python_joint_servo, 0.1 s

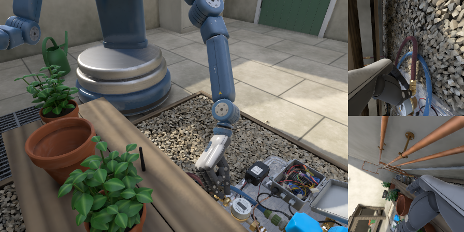R joints 23 13 -4 84 77 -60 49, 831 -106 553, 2 100 1, 91 -1 -42, 136, tips 21 -16 175, 30 148 177, 6 149 178, -18 150 173, -40 147 146. L joints 36 36 -57 33 -55 18 42, 820 593 113, 52 47 -72, -46 86 22, 0, tips 22 -56 176, 22 -81 178, 9 -62 105, -14 -57 93, -31 -55 84. Torso joints 11. Camera 1295 484 775, -80 -10 -59, -11 99 -2
right.servo_j([0.396, 0.234, -0.071, 1.466, 1.347, -1.040, 0.849])
right.gripper.move(0.136)
right.move_thumb(0.021, -0.016, 0.175)
right.move_index(0.030, 0.148, 0.177)
right.move_middle(0.006, 0.149, 0.178)
right.move_ring(-0.018, 0.150, 0.173)
right.move_little(-0.040, 0.147, 0.146)
left.servo_j([0.629, 0.630, -1.000, 0.576, -0.968, 0.308, 0.733])
left.gripper.move(0.000)
left.move_thumb(0.022, -0.056, 0.176)
left.move_index(0.022, -0.081, 0.178)
left.move_middle(0.009, -0.062, 0.105)
left.move_ring(-0.014, -0.057, 0.093)
left.move_little(-0.031, -0.055, 0.084)
torso.move(0.011)

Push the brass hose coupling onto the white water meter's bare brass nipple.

right.move_thumb(0.021, -0.015, 0.175)
left.servo_j([0.631, 0.618, -0.991, 0.549, -0.967, 0.314, 0.714])
left.move_thumb(0.022, -0.060, 0.176)
left.move_index(0.023, -0.075, 0.178)
left.move_ring(-0.014, -0.058, 0.094)
left.move_little(-0.030, -0.055, 0.085)
